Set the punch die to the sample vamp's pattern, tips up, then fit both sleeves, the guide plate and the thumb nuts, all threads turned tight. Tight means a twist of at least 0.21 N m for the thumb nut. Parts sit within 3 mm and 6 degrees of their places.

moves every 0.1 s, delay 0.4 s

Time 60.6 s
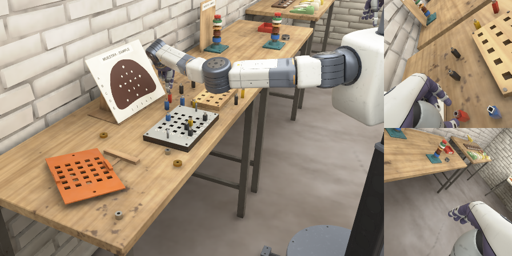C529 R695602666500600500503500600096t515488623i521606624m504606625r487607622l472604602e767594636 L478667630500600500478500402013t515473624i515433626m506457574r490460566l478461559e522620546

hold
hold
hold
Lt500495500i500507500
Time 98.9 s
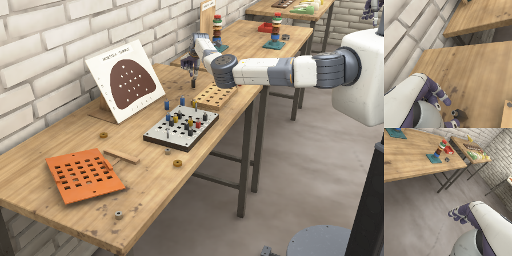C529 R695602666500600500503500600096t515488623i521606624m504606625r487607622l472604602e767594636 L504670671501600500536500407014t515473624i515432625m506457574r490460566l479460559e532625569

L500501500
hold
hold
Lt500495500i500504500
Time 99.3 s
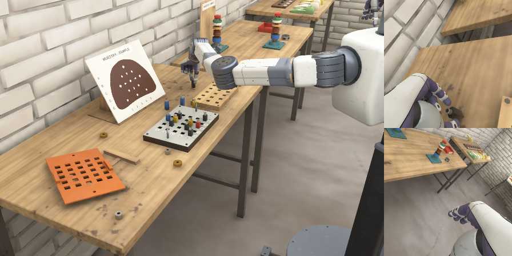C529 R695603666500600500503500600096t515488623i521606624m504606625r487607622l472604602e767594636 L504674671500600500536500407014t515473624i515432625m506457574r490460566l479460559e532626569

hold
Lt500495500i501504500
Lt500495500i501504500
Lt500495500i501504500
Lt500495500i500504500
Lt500495500i500504500
Lt500497499i500502499
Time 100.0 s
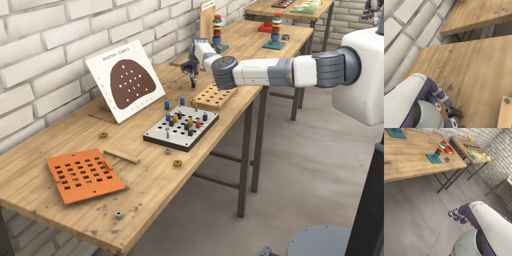C529 R695602666500600500503500600096t515488623i521606624m504606625r487607622l472604602e767594636 L504674671500600500536500407008t515469625i515436625m506457574r490460566l479460559e532626569

Lt501493498i501507498m500500498r500499498l500500499
Lt501491497i501509497m500500497r500500497l500500497
L500494500t501491497
L500482499t500490497i501509497m500500497r500500497
